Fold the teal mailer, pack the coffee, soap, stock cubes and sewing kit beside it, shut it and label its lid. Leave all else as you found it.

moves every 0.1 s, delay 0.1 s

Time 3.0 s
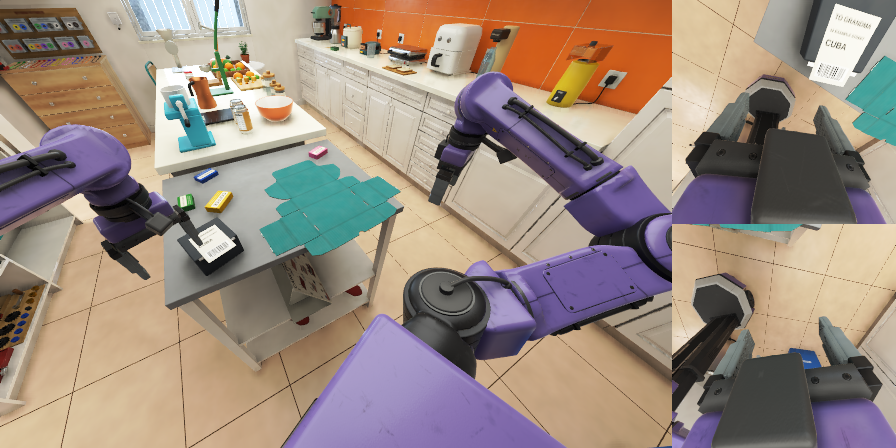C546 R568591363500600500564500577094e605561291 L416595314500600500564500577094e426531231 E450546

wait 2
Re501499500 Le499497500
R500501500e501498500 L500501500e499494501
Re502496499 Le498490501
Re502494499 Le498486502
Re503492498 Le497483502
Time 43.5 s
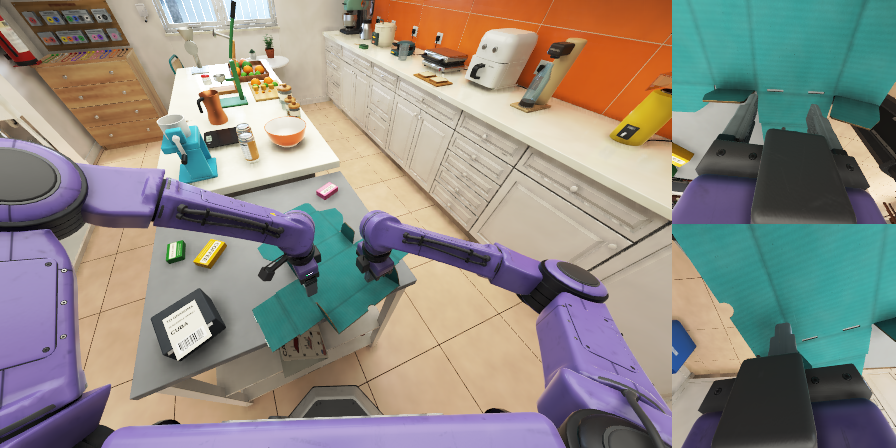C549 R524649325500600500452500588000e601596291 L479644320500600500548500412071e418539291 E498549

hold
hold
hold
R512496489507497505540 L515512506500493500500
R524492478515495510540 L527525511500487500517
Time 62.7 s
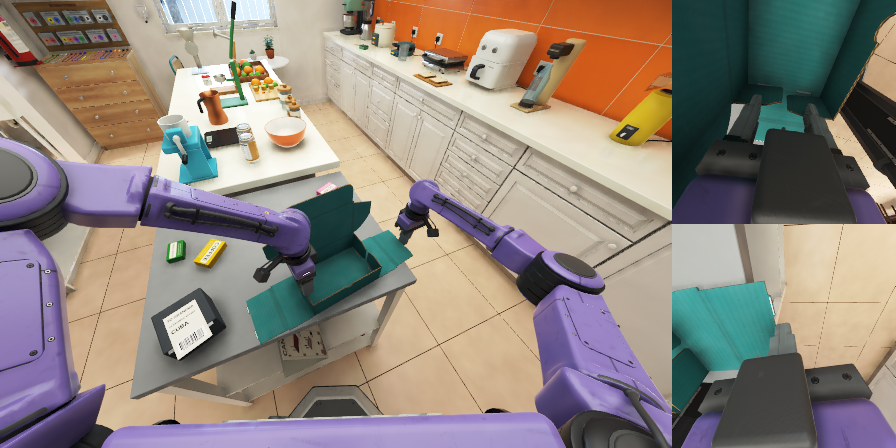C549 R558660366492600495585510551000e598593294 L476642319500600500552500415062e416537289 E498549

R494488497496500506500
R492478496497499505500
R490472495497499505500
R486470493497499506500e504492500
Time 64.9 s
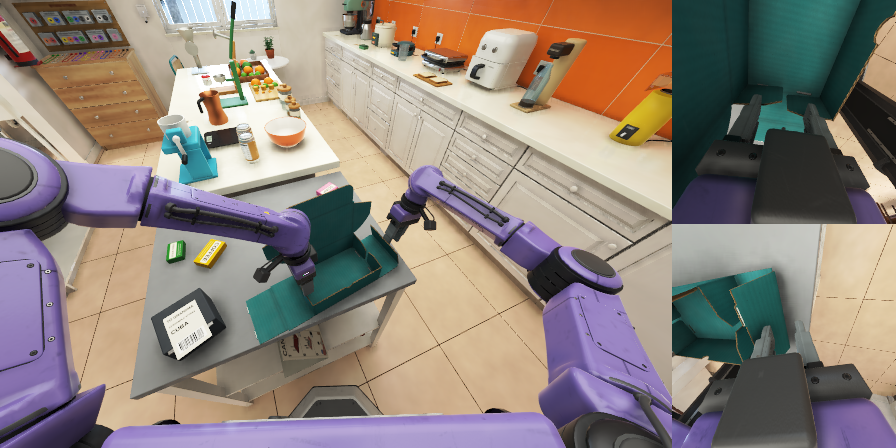C549 R543644356475596485582529549031e601589293 L477642319500600500552500414062e416537289 E498549

R475477484508500486500e495487506
R472480484508500486510
R471485483508500486500
R470490484507500487508
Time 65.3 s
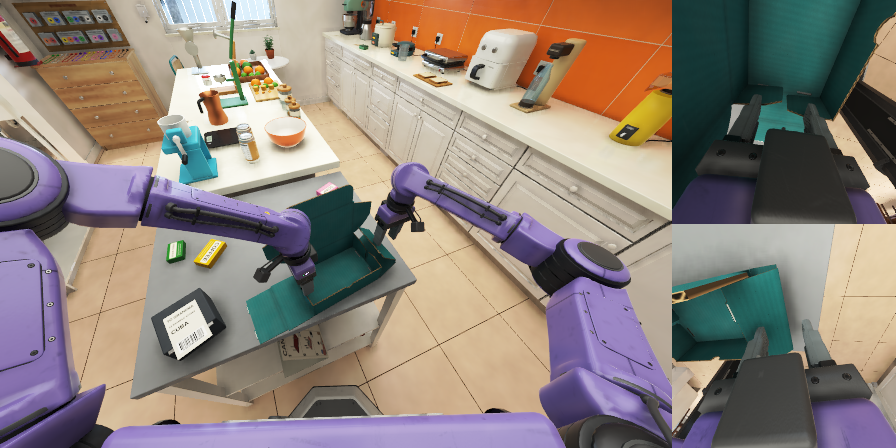C549 R535637351489599494586512550050e601585295 L477642319500600500552500414062e416537289 E498549

R471496484505500490500
R473502485503500494508
R477507488
R481510490e491507504
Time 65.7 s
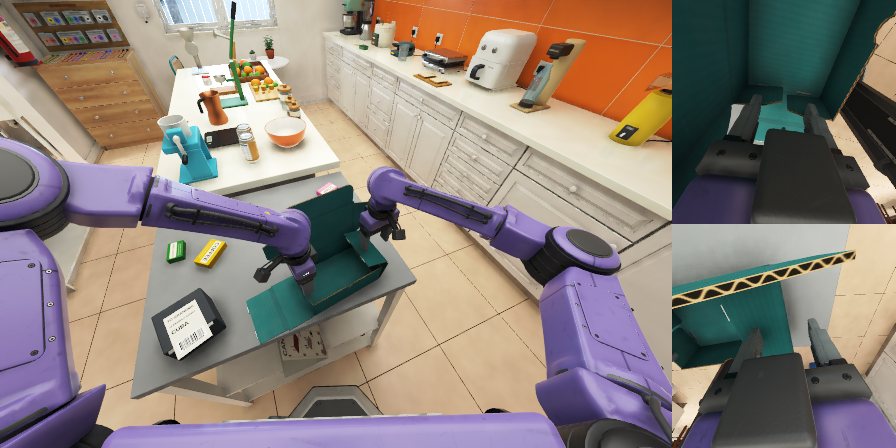C549 R526636345500600500586500550065e595581299 L477642319500600500552500414062e416537289 E498549

R486514493
R489517495
R493515497
hold
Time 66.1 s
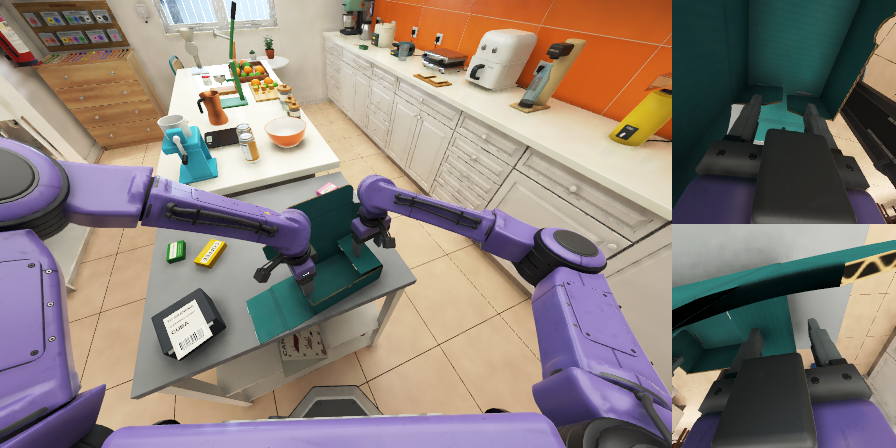C549 R522639343500600500586500550065e593583299 L477642319500600500552500414062e416537289 E498549

hold
hold
hold
R496510503505500504500
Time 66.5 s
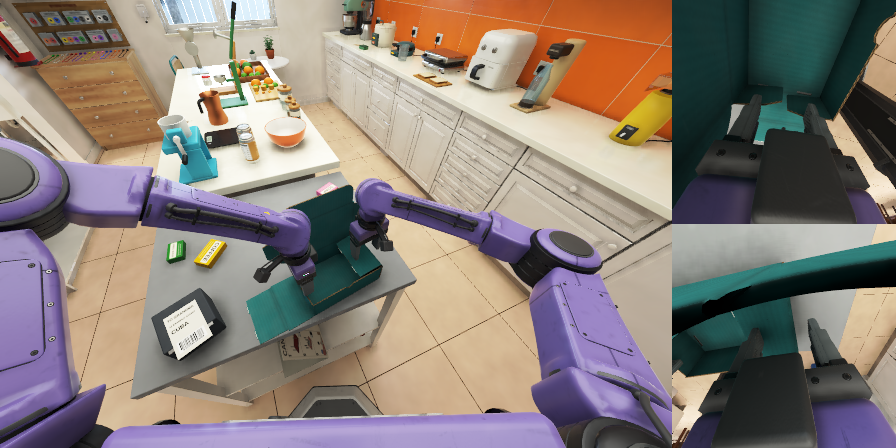C549 R521641343500600500586500550065e593584299 L477642319500600500552500414062e416537289 E498549

R492517505512500507500
R491524509519500508500
R492526512523500507491e517523486
R496526514524501508500e519524483
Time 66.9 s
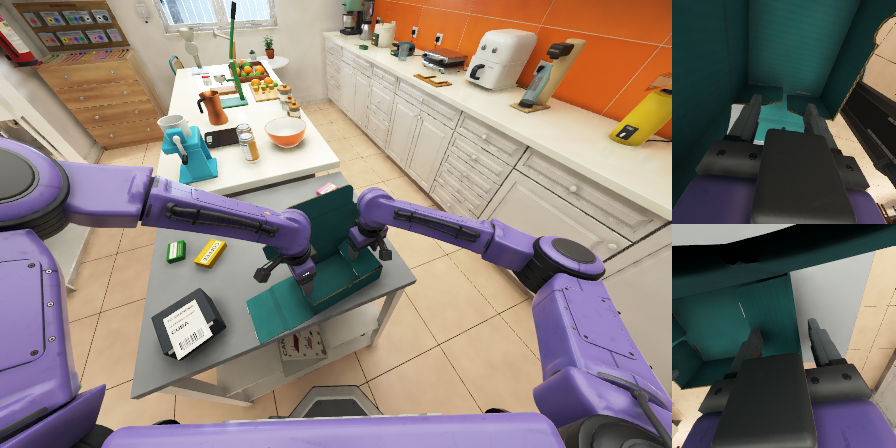C549 R519645344494599512587499550063e595587298 L477642319500600500552500414062e416537289 E498549

R498523515524501511496e521524480
R500518516524500513500e523522477
R501512516523500513490
R502508514517499510500
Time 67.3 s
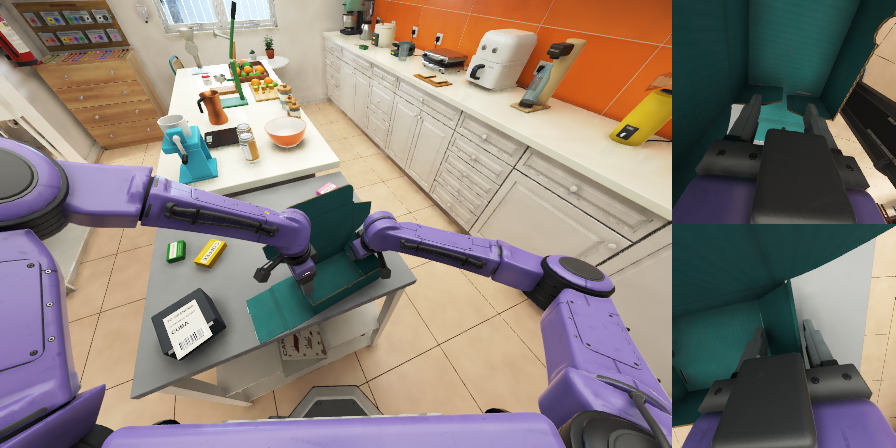C549 R519652348484592537587496549043e601594292 L477642319500600500552500414062e416537289 E498549

R504505511511500506487
R504504508
R505504507503500501490
R504503506502500500478
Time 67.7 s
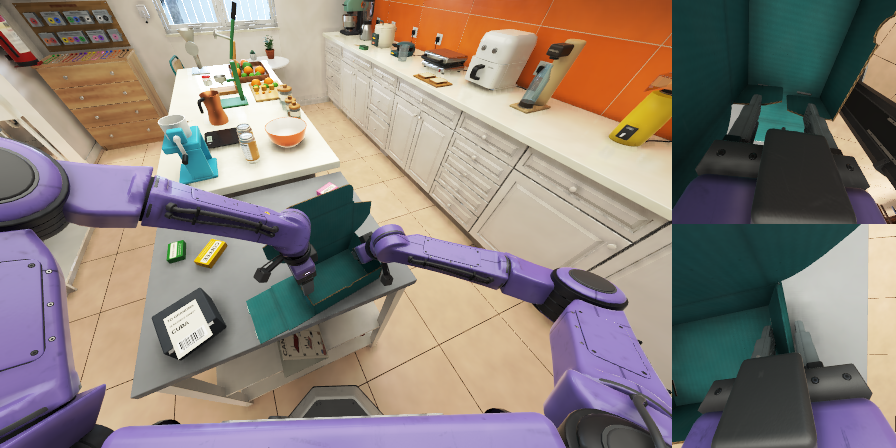C549 R519653351477585547587496549026e606597288 L477642319500600500552500415062e416537290 E498549

hold
hold
R500503502501502498500
R500506502
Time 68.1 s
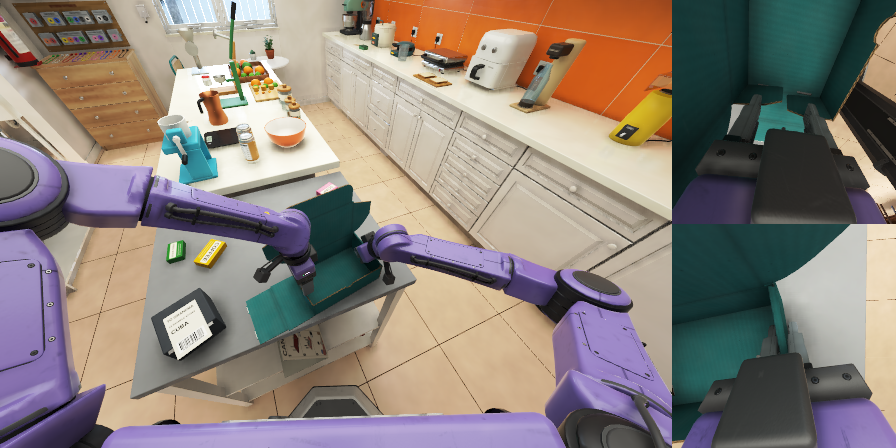C549 R520653351475585547587498550015e607597287 L476642319500600500552500415062e416537289 E498549

R500510502501502498492
R500514502
R500518502
R500521502501502498504
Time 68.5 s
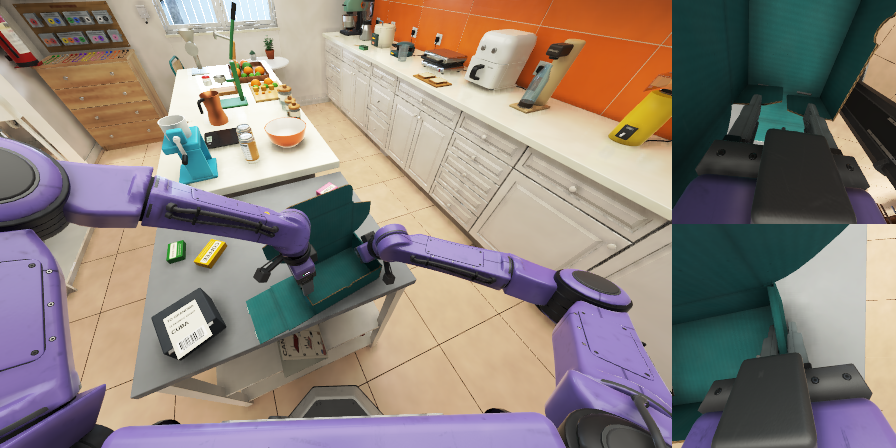C549 R520654352475585547587498550014e606597287 L476642319500600500552500415062e416537290 E498549

R500523502
hold
hold
R499517502
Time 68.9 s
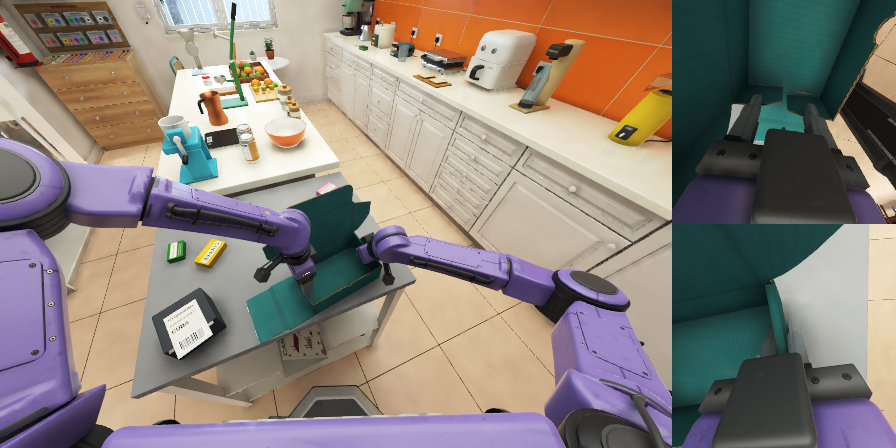C549 R520655352476585547587497550014e606597288 L476642319500600501552500415062e416537290 E498549

hold
hold
hold
hold
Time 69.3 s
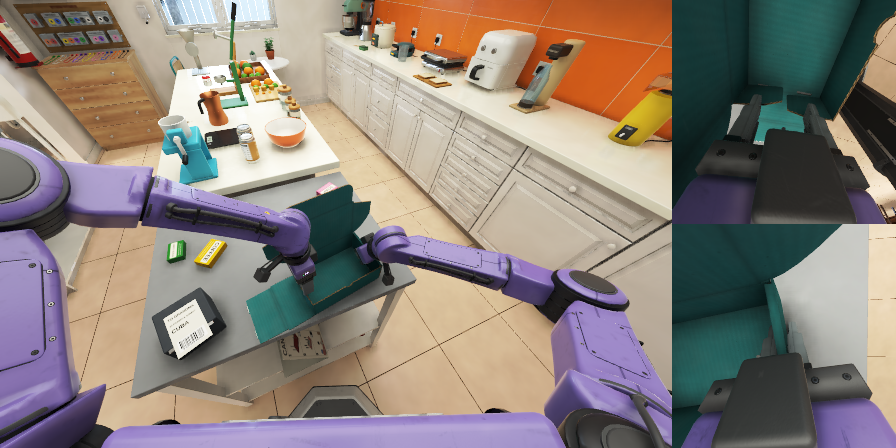C549 R520655352476585547587497549014e606597288 L476642319500600501552500415062e416537290 E498549

hold
hold
hold
hold
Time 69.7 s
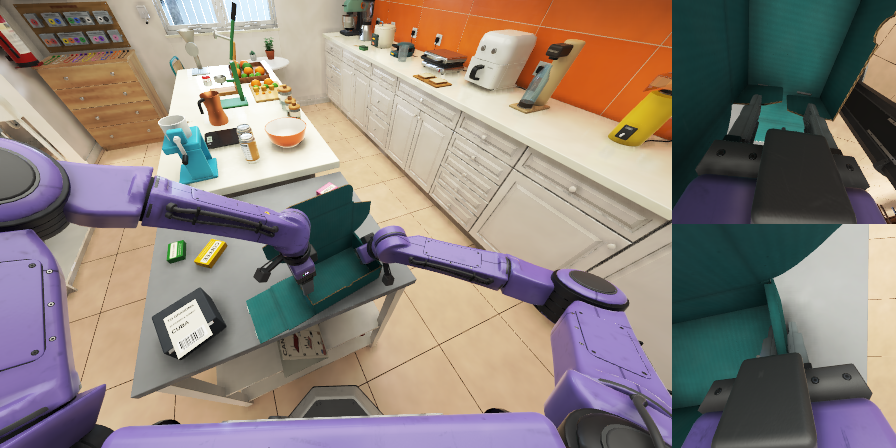C549 R520655352476585547587497549014e606597288 L476642319500600501552500415062e416537290 E498549

R499518502
R499520502
hold
hold
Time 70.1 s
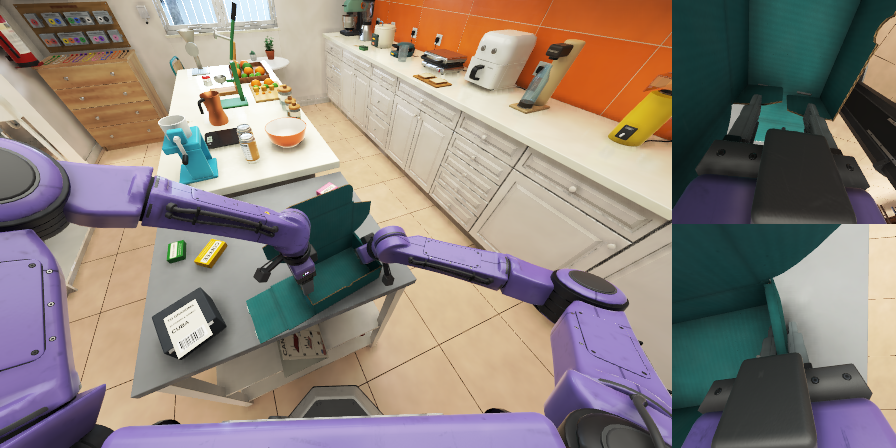C549 R520656352477585547587497549015e606597288 L476642320500600501552500415062e416537290 E498549

R499519502
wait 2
R499513502 L500500498
R499509502e498507499 L498489495499497500500
R499508502 L488485480499484500500
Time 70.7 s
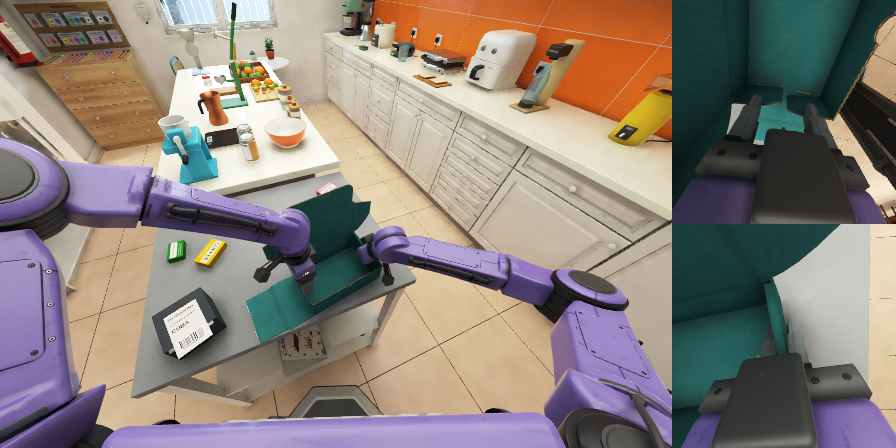C549 R520656352476585547587497549014e606597288 L476642319500600500552500415063e416537290 E498549

L475483466500468499500e482470469
L461493459500454499500e479468464
L452504461500447499500e480472465
L447513468499444499500e484477468
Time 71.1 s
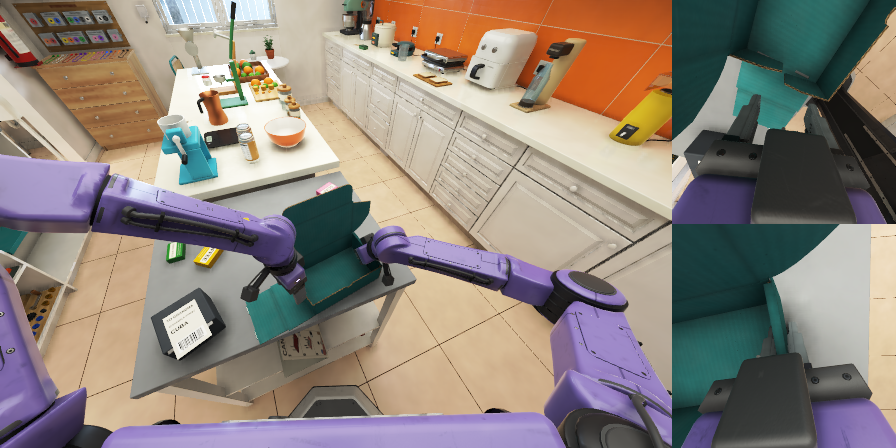C549 R520656352476585547587497549014e606598287 L469637309501600501576500435064e411530282 E498549

L445518473499443499460e488481471
R499507502 L444520475499442499460e493483473
L446523477499442499460e500484479
L451531482499443499474e514489496
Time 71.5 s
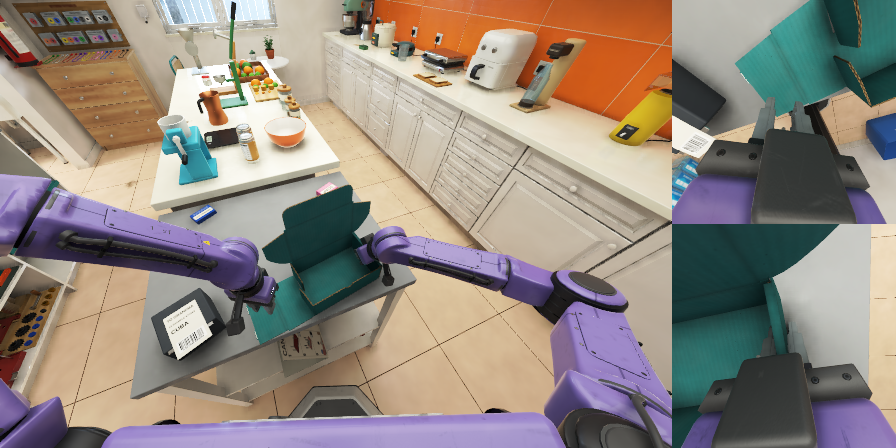C549 R520656351476585547587497549014e606598287 L452643300502600501600498491024e407523272 E498549

L459541487499447499500e532496516
L471545494499459500500e544504531
L484542498499472500500e550510536
L497529503500485500500e538511528
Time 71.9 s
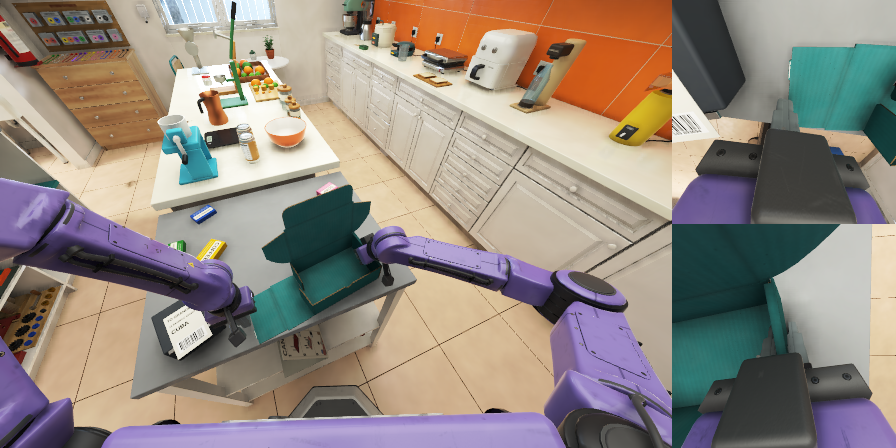C549 R520656351476585546587497549014e606598287 L440654295503600501590497543000e413521274 E498549

L506515505e523508517
L508505506e510504508
hold
L505495505502500496500
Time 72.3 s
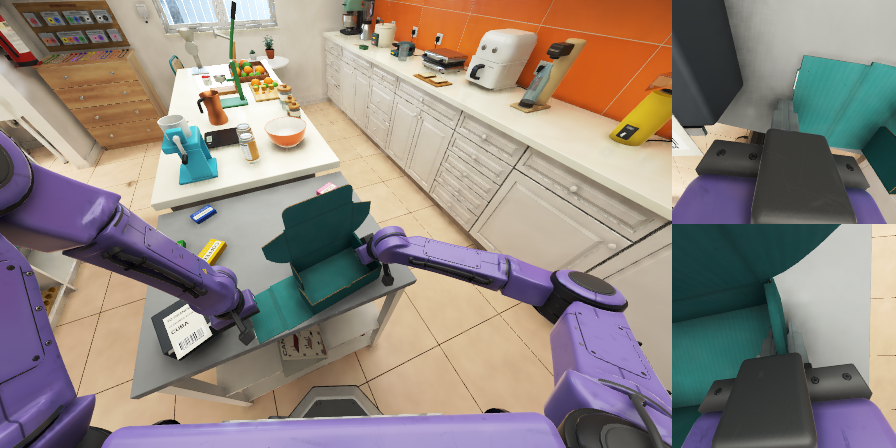C549 R520656351476585546587497549014e606598287 L441659296502600501586498551000e422524281 E498549

L506488505504500492500
L508479506506501490500
L510474507507501489500
L514472509507501488500
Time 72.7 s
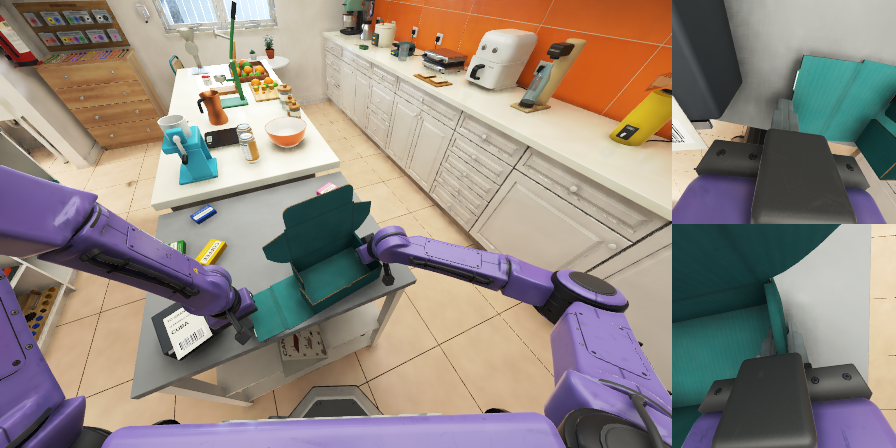C549 R520656352476585546587497549014e606598287 L441656296508600505586491551000e419522277 E498549

L517473511508501486500
L521479514509500485500
L524486515509500484510
L526495517507500487508
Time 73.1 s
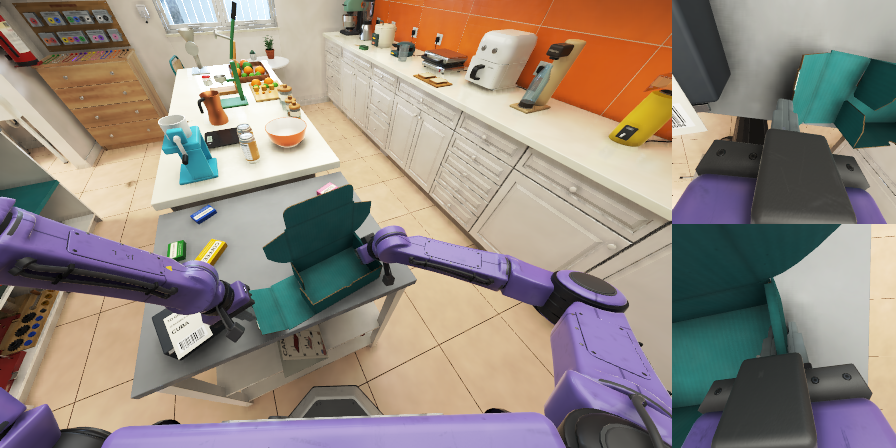C549 R520656352476585546587497550014e607598287 L446647300522597514583474549000e405520266 E498549

L527501517504501491514
L522502515502501496500
L518499512501500499509e512500510
L516491511498500504500e502502503
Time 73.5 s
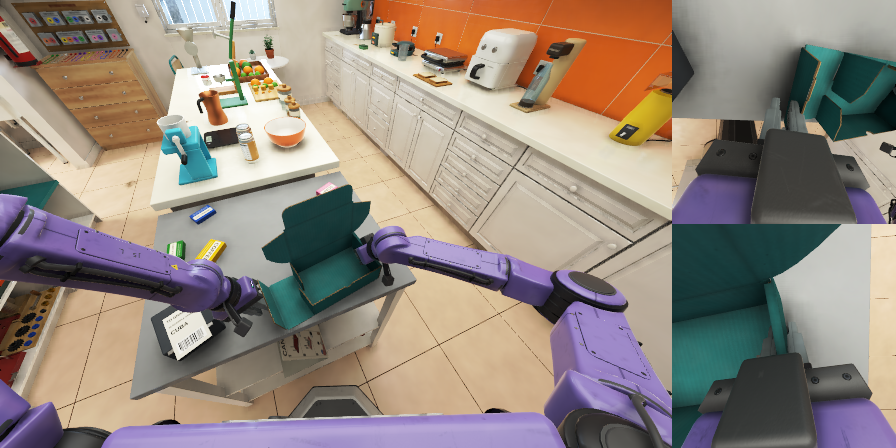C549 R520656351476585546587497550014e606598287 L452647303529594517581466548022e406521268 E498549

L517484511496500508510e495503500
L520478513493500512500e499501501
L523475515492500513509e509499505
L526477517492500514500e521498512
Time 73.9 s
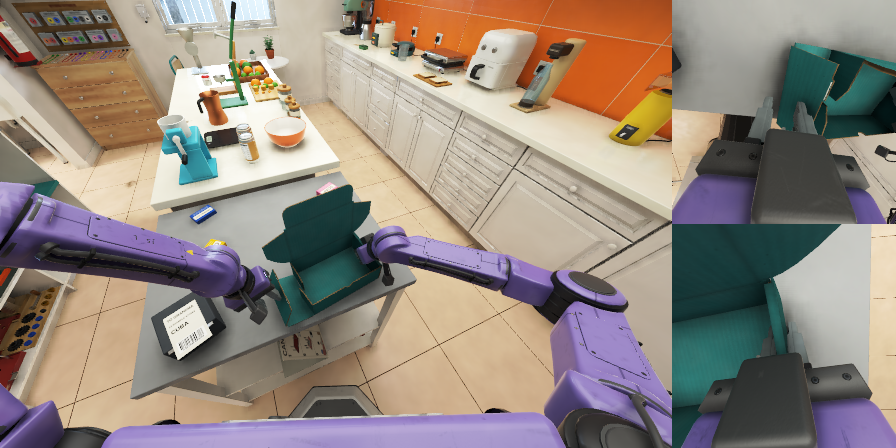C549 R520656351476585546587497549014e606598287 L458642306521597513583475549040e407521270 E498549

L528480518491500514509e530498517
L530484518491500514500e537500521
L530490518492500513509
L530496517494500509500
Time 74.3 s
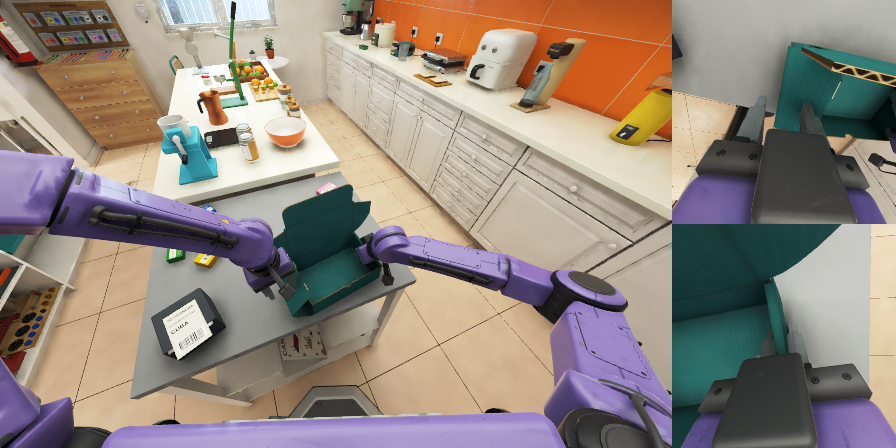C549 R520656351476585546587497549014e606598287 L466636312506600504586493551057e415521274 E498549

L528502516497501505508
L524507514
L519510512
L514514509
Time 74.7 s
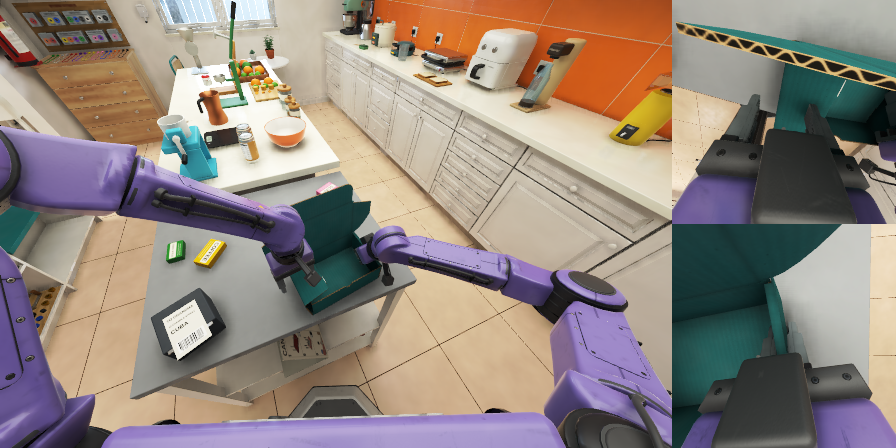C549 R520656351476585546587497549014e606597287 L474636316500600500586500551066e425522280 E498549

L511516508
L507514505
hold
hold
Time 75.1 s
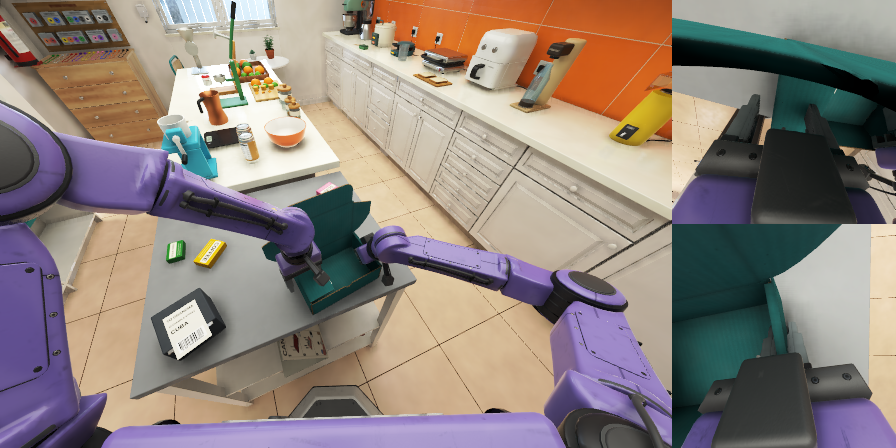C549 R520656351476585546587497549014e606597287 L478640318500600500586500550066e430525284 E498549

hold
hold
L500510507505499503500
L500518512511499507500e537497499
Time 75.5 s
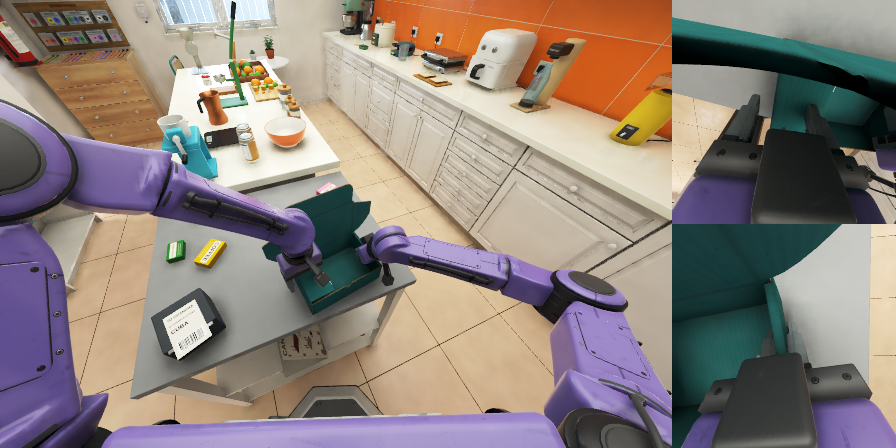C549 R520656351476585546587497549014e606597287 L478641318500600501586500550066e430526284 E498549

L498525515516499513500
L495525514517499516500
L495519509513499514500e548503497
Le512508506
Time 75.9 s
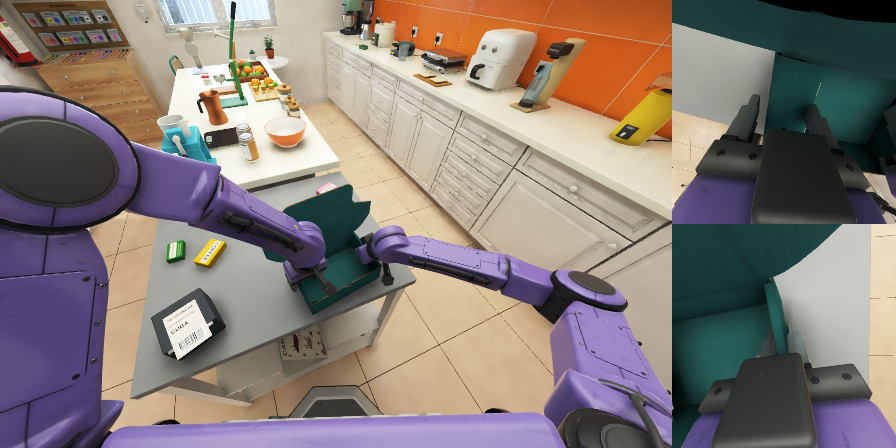C549 R519656351476585546587497549014e605598287 L477648322485597517585504552066e449525283 E498549

Le479513516
Le463517520
L497504503503500502490e469517518
L494509505508500505500e497511509
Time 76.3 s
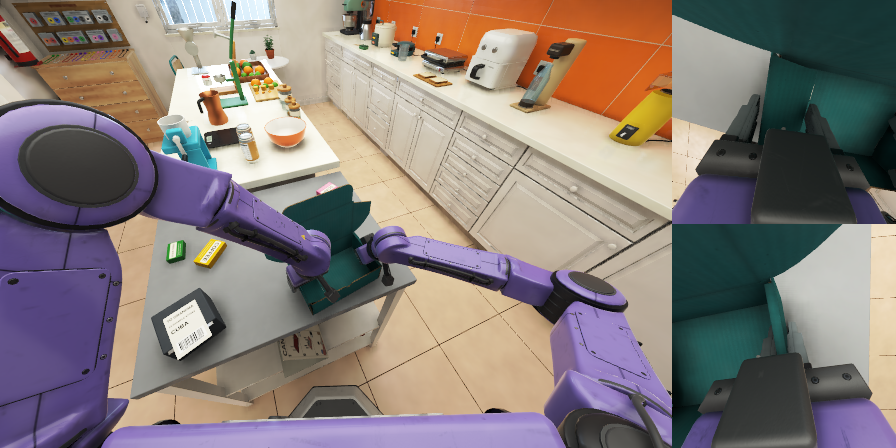C549 R520656351476585547587497549014e606598287 L477649322482596520585505552066e445528286 E498549

L489514506515500509493e529504499
L487513507519500512500e549500491
L487510506519501512490e547501491
L489507505515501509500e531503495
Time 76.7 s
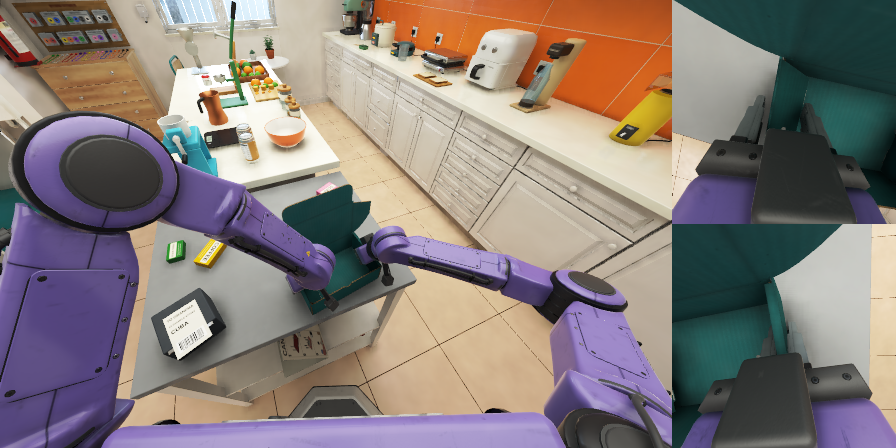C549 R519656351476585546587497549014e606598287 L474652324474591533585505553043e448530288 E498549

L490506502509500505487e514505500
L491505501
L494504500501499501478
hold
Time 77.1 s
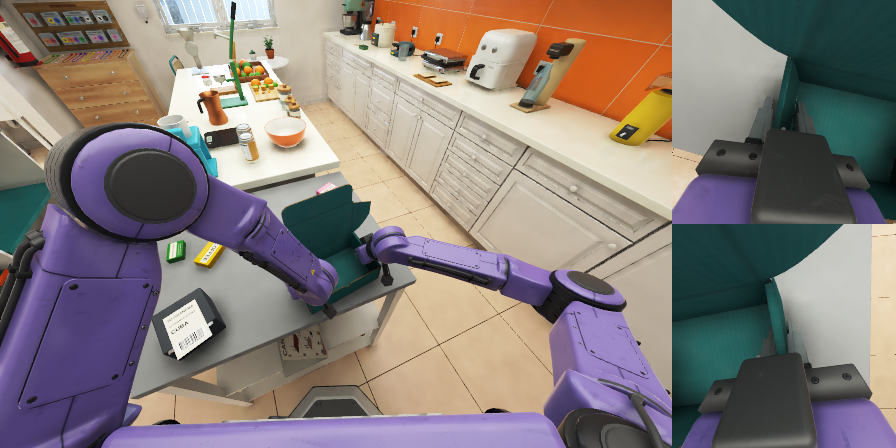C549 R519656351477585547587497549014e606598287 L472653324469585543585504553024e455531287 E498549

L499503502
hold
L500504502
L500507502e501509506
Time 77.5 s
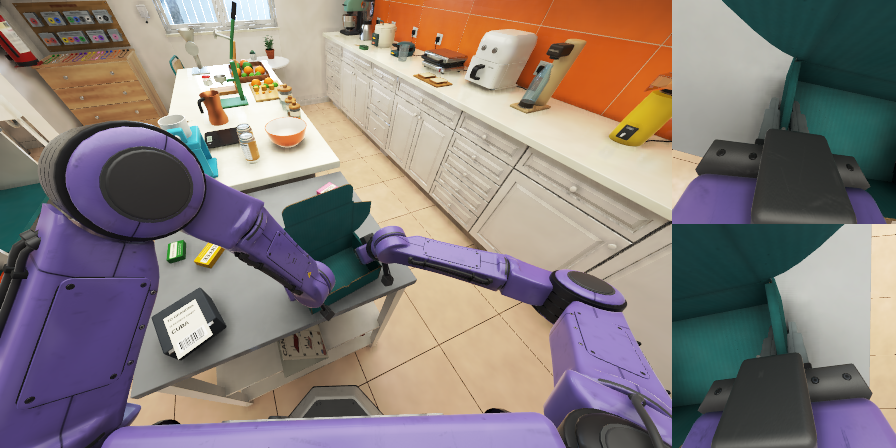C549 R520656352477585547587497549014e606598287 L471654324471585544585502552015e455531287 E498549

L500511502499498503490e499513510
L500515503e498517513
L500519503e500519513
L500521502
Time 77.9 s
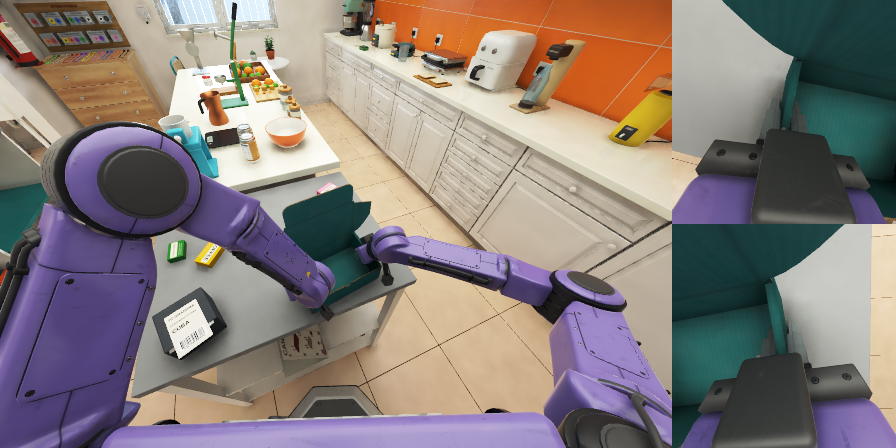C549 R520656352477585547587497549014e606598288 L472654325471585545586502551014e453532289 E498549

L500521503
L500519503
L500518503499497504504
R501503504499500500500 L501502504499500500500
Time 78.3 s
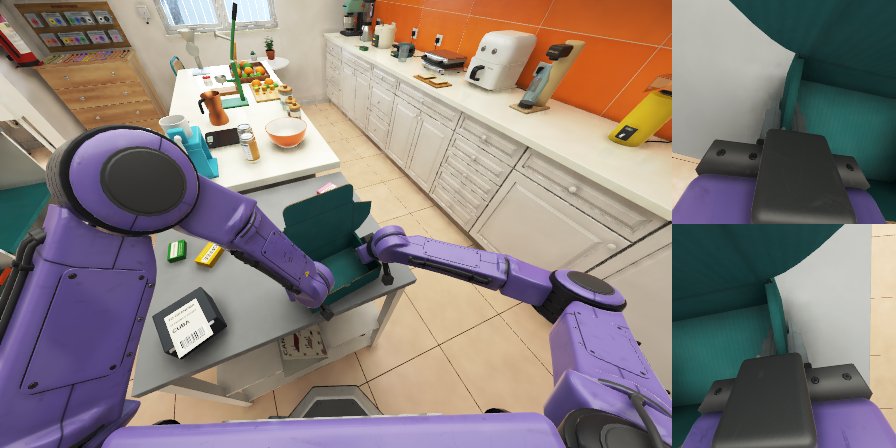C549 R520656352477585547587497549014e606598288 L472655325472586543586501552014e451534291 E498549

hold
hold
hold
hold
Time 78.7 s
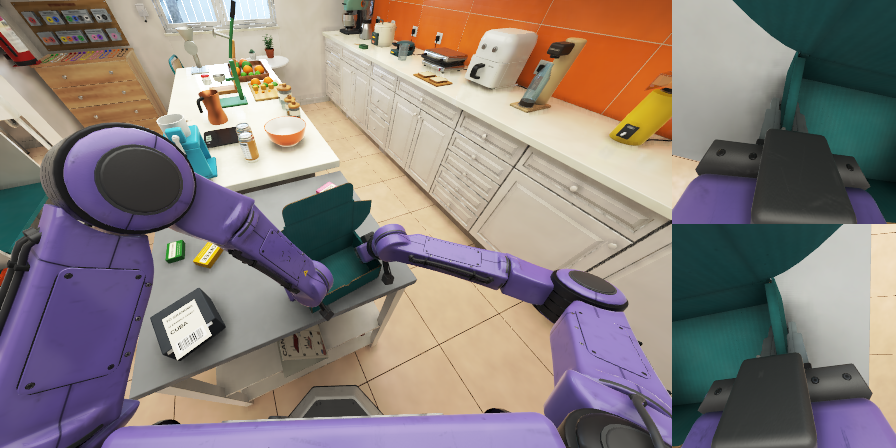C549 R520655352476586546587499549013e606597287 L472655324473587543586501551014e450533289 E498549

R500502501 L499499500
R500502501501500499515 L499499500501500501515
R500497501 L499494500
R499489500 L499486500
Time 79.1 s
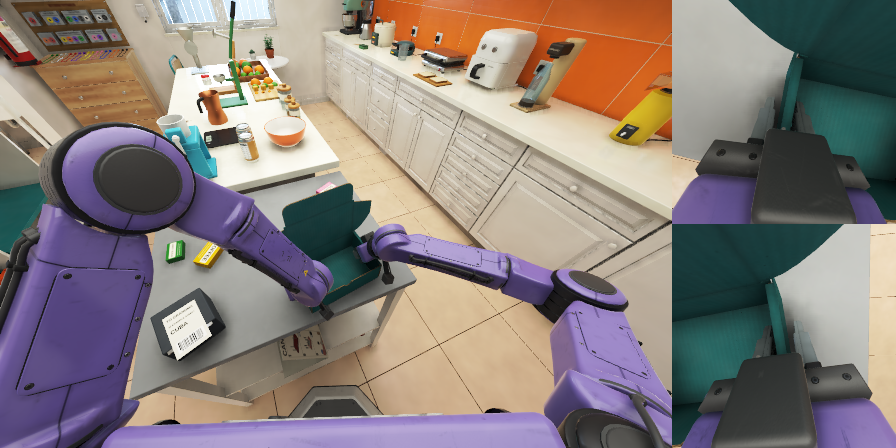C549 R520655352476586546587498549028e606597287 L472655324473586543586501551029e450533289 E498549

R499471500 L500467501e487478486
R500451499 L500448500e476467477
R502439498 L498436497e468462469
R506436495499501500500 L495434492e462463465
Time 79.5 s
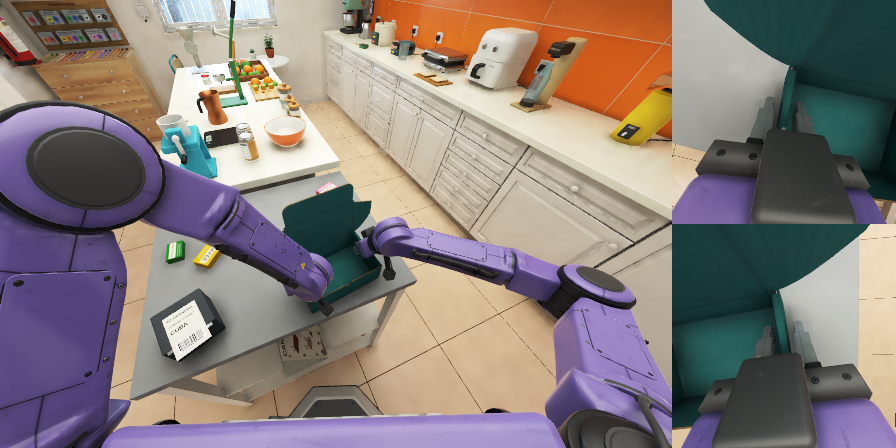C549 R520647351476585546587498549028e606594287 L472645324473586543586501551029e447528285 E498549

R516446489496503499500 L484447482497504500500
R529459482492507498500 L472463472493509500500
R544475474488511497500e524480480 L455479469490514499500
R554486468485514496500e528483473 L444490473488516499540e415500470
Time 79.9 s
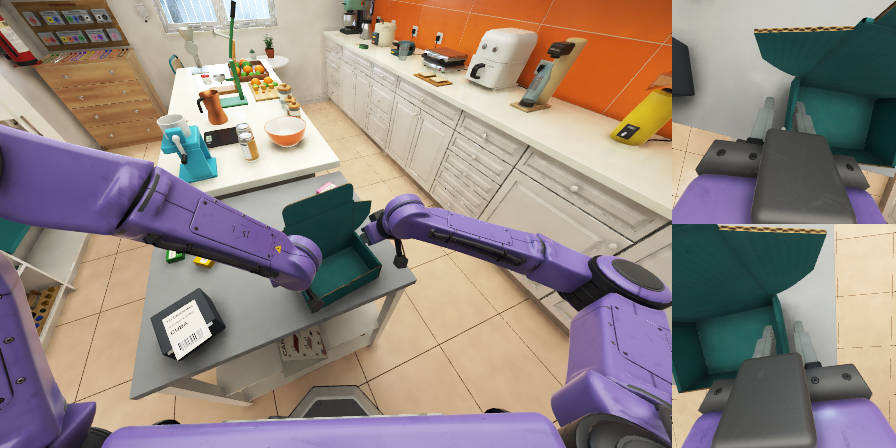C549 R525630348479587544589499545028e610586286 L466629319475587542588503547029e434517275 E498549

R561493464483515495500e530485467 L441497485488517498540e412512472
R564496462482515495500e530485464 L444500499487517498524e417523475
R565497461482515495500e529485461 L446502514487517499500e426531478
R566497460482516496500e527487459 L446501526488517499500e434536480
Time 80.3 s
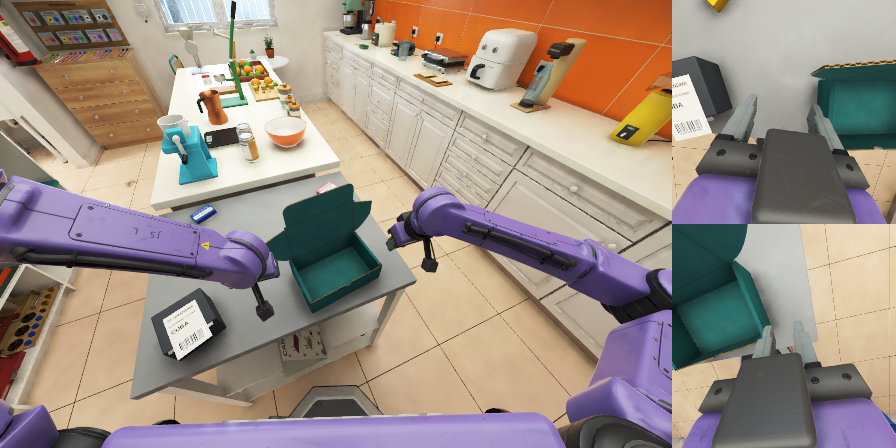C549 R543627338488594531595501531028e619581277 L450627315484593534595506530073e408518266 E498549

R566497460482516496500 L443501534488517499500e444539484
R566496460481516496500 L440501539488517499500e453539488
R565496460481516495500 L438501541488517499500e463538494
R561496462482515495500 L437501543488517499500e473535500
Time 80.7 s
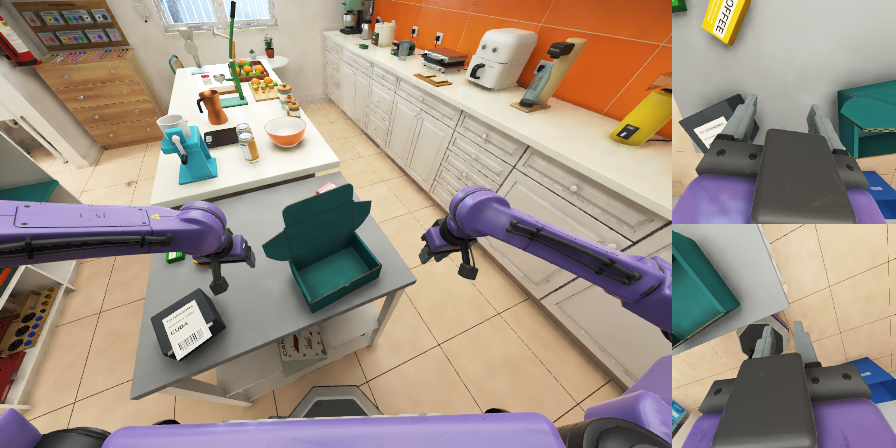C549 R563626326496599515599502515028e627577264 L432627325491597524599507511073e389530260 E498549

R546498472487511496500 L437500544488517499500e482531507
R527499483492507498500 L437500544488517499500e490527514
L438500544488517499500e497524520
L439502542488516498500
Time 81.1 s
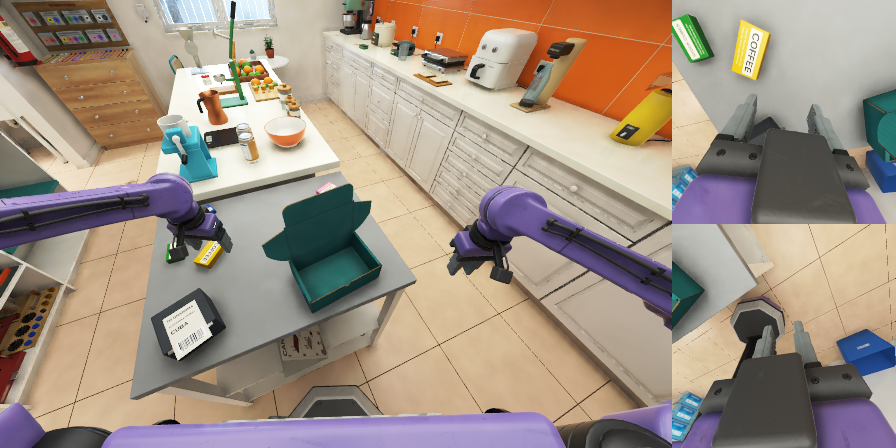C549 R576625317500600502600500504028e631575253 L413627338496599513600505492073e381540261 E498549

L446511537490514499500
L457523530492512499500
L472542520
L485554512
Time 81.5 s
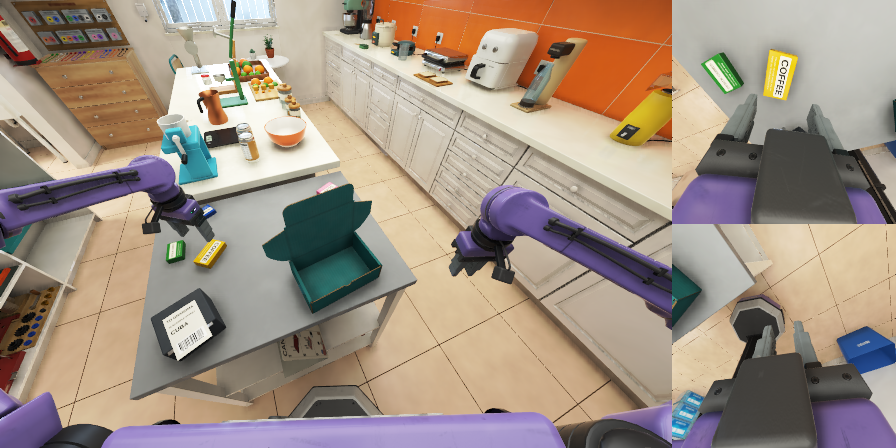C549 R577625317501600501600499503028e631575253 L397630349499600502597501477073e383547269 E498549

L493547505
L498530502
hold
hold
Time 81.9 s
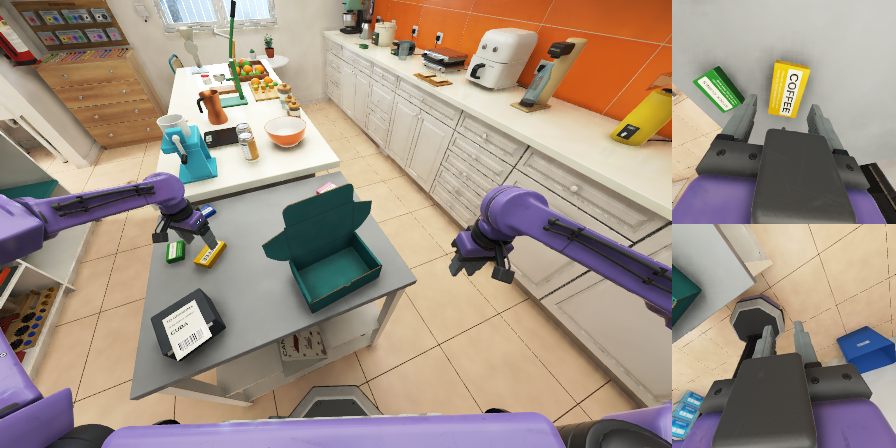C549 R577625317501600501600499503028e631575253 L394644351499600500597501475073e385553275 E498549

hold
hold
hold
hold
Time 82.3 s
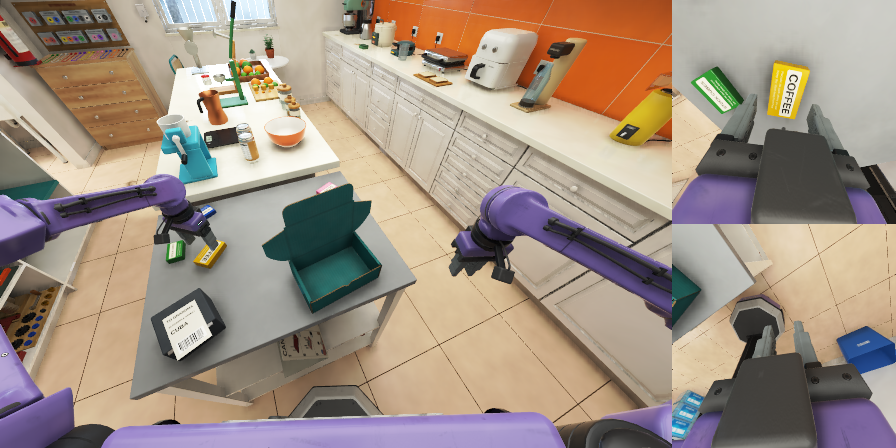C549 R577625317501600501600499503028e631575253 L395644351498600501597502475073e385553276 E498549

L500500499
L500500498
Le497503498
L499500499
hold
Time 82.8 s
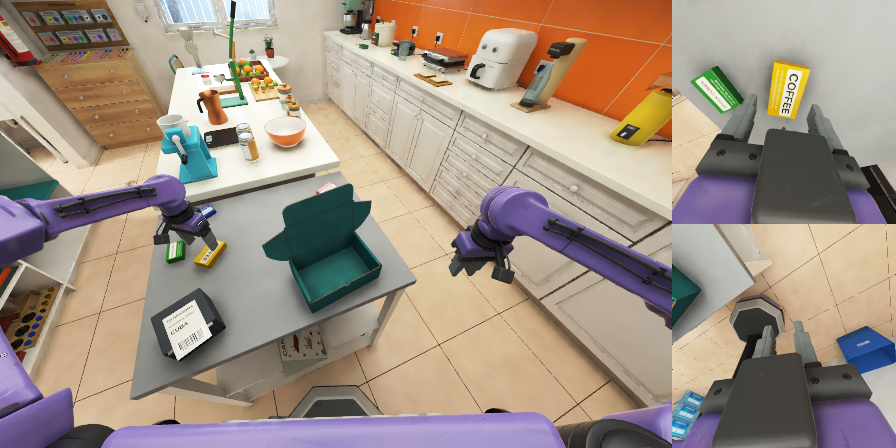C549 R577625317501600501600499503028e631575253 L394644351498600501597502475073e385553275 E498549

hold
hold
L502512500499501499500
L503525500499501498500
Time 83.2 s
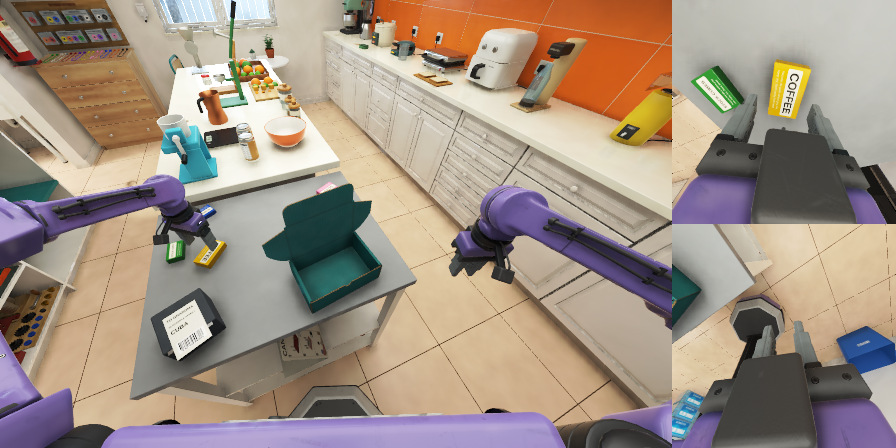C549 R577625317501600501600499503028e631575253 L394644351498600501597502475073e384554275 E498549

L503537500
L502540501
L501532500500501500500
L500522500
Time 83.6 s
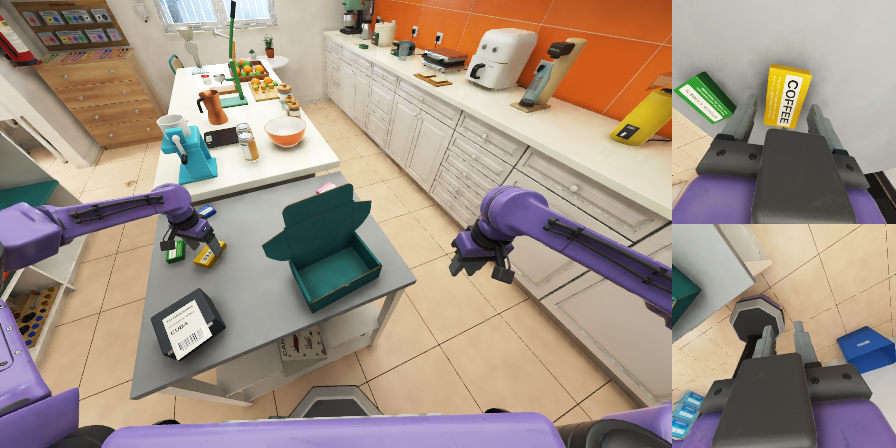C549 R577625317501600501600499503028e631575253 L395653351500600500597500474073e385558278 E498549

L500511499
hold
L500502500
hold
